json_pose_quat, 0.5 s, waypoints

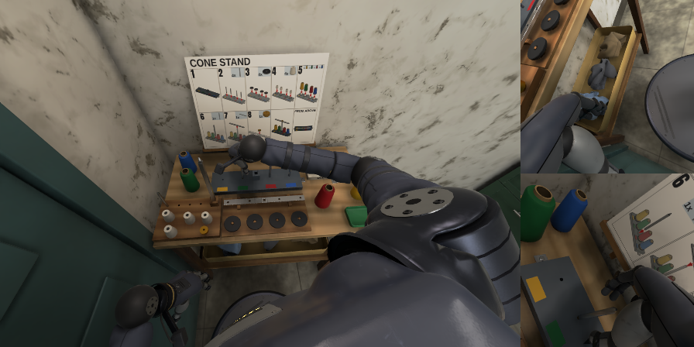R 549 -235 99, 3 -14 -99, 100 3 3, 52, tips 15 13 125, 24 80 125, 6 80 125, -10 42 64, -21 39 59. L 267 97 -22, -13 25 -96, -34 90 28, 96, tips 15 12 123, 21 -106 124, 4 -106 125, -13 -107 122, -28 -104 102. Base. Head -33 52. Camera 113 -41 661, 52 -33 -79, -54 -84 0
{"right": {"position": [0.549, -0.235, 0.099], "rotation": [0.062, 0.694, 0.717, -0.040], "gripper": 0.052, "thumb": [0.015, 0.013, 0.125], "index": [0.024, 0.080, 0.125], "middle": [0.006, 0.080, 0.125], "ring": [-0.010, 0.042, 0.064], "little": [-0.021, 0.039, 0.059]}, "left": {"position": [0.267, 0.097, -0.022], "rotation": [0.040, 0.179, -0.974, -0.136], "gripper": 0.096, "thumb": [0.015, 0.012, 0.123], "index": [0.021, -0.106, 0.124], "middle": [0.004, -0.106, 0.125], "ring": [-0.013, -0.107, 0.122], "little": [-0.028, -0.104, 0.102]}, "base": [0.000, 0.000, 0.000], "head": [-0.569, 0.909]}

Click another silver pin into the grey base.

{"right": {"position": [0.545, -0.233, 0.093], "rotation": [0.051, 0.694, 0.717, -0.031], "middle": [0.006, 0.081, 0.125], "ring": [-0.010, 0.040, 0.066], "little": [-0.021, 0.039, 0.060]}, "head": [-0.566, 0.910]}
